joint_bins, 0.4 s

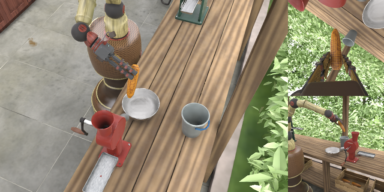R joints 87 8 20 82 65 66 42, 294 -637 1240, 84 -21 -51, -11 85 -52, 42. Torso joints 159. Camera 510 -1422 2161, -12 58 -81, 98 20 0

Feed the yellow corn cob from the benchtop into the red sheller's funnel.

137 152 111 100 128 128 197 64 128
